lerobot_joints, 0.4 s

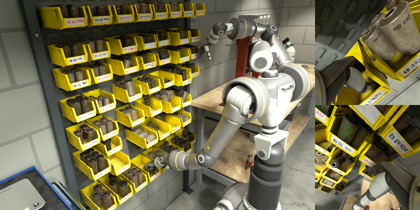R joints 144 26 -102 96 -83 81 -111, 546 -26 1334, 0 0 -100, 100 0 0, 81, tips 13 -10 103, 18 89 104, 3 90 105, -11 90 102, -24 88 86. L joints 19 18 0 57 4 -25 12, 569 392 643, 12 14 -98, -97 -21 -15, 10, tips 13 -24 104, 13 -55 105, 6 -38 52, -8 -36 47, -18 -35 43. Torso joints 266. Camera -467 989 1619, 78 -50 -39, -56 -83 -5
{"right_j1.pos": 144.2, "right_j2.pos": 25.5, "right_j3.pos": -102.4, "right_j4.pos": 96.3, "right_j5.pos": -82.6, "right_j6.pos": 80.7, "right_j7.pos": -110.8, "right_grip.pos": 100, "right_thumb_x.pos": 12.5, "right_thumb_y.pos": -10.3, "right_thumb_z.pos": 103.3, "right_index_x.pos": 17.8, "right_index_y.pos": 89.0, "right_index_z.pos": 104.3, "right_middle_x.pos": 3.3, "right_middle_y.pos": 89.6, "right_middle_z.pos": 105.3, "right_ring_x.pos": -10.6, "right_ring_y.pos": 89.9, "right_ring_z.pos": 102.2, "right_little_x.pos": -23.7, "right_little_y.pos": 87.8, "right_little_z.pos": 85.8, "left_j1.pos": 18.9, "left_j2.pos": 18.4, "left_j3.pos": -0.2, "left_j4.pos": 56.7, "left_j5.pos": 4.0, "left_j6.pos": -24.6, "left_j7.pos": 11.7, "left_grip.pos": 12, "left_thumb_x.pos": 13.2, "left_thumb_y.pos": -23.8, "left_thumb_z.pos": 104.1, "left_index_x.pos": 12.8, "left_index_y.pos": -55.0, "left_index_z.pos": 105.3, "left_middle_x.pos": 5.6, "left_middle_y.pos": -37.9, "left_middle_z.pos": 52.2, "left_ring_x.pos": -8.1, "left_ring_y.pos": -35.8, "left_ring_z.pos": 47.0, "left_little_x.pos": -18.3, "left_little_y.pos": -34.9, "left_little_z.pos": 42.9, "t1.pos": 266.5}

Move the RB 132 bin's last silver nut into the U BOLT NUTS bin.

{"right_j1.pos": 144.2, "right_j2.pos": 25.6, "right_j3.pos": -102.4, "right_j4.pos": 96.3, "right_j5.pos": -82.6, "right_j6.pos": 80.8, "right_j7.pos": -110.7, "right_grip.pos": 100, "right_thumb_x.pos": 12.5, "right_thumb_y.pos": -10.3, "right_thumb_z.pos": 103.3, "right_index_x.pos": 17.8, "right_index_y.pos": 89.0, "right_index_z.pos": 104.3, "right_middle_x.pos": 3.3, "right_middle_y.pos": 89.6, "right_middle_z.pos": 105.3, "right_ring_x.pos": -10.6, "right_ring_y.pos": 89.9, "right_ring_z.pos": 102.2, "right_little_x.pos": -23.7, "right_little_y.pos": 87.8, "right_little_z.pos": 85.8, "left_j1.pos": 16.6, "left_j2.pos": 18.2, "left_j3.pos": 1.0, "left_j4.pos": 60.7, "left_j5.pos": 3.2, "left_j6.pos": -23.9, "left_j7.pos": 12.4, "left_grip.pos": 16, "left_thumb_x.pos": 13.0, "left_thumb_y.pos": -22.1, "left_thumb_z.pos": 104.1, "left_index_x.pos": 12.8, "left_index_y.pos": -57.3, "left_index_z.pos": 105.3, "left_middle_x.pos": 5.6, "left_middle_y.pos": -37.5, "left_middle_z.pos": 52.6, "left_ring_x.pos": -8.2, "left_ring_y.pos": -36.0, "left_ring_z.pos": 47.0, "left_little_x.pos": -18.0, "left_little_y.pos": -34.9, "left_little_z.pos": 42.9, "t1.pos": 266.5}
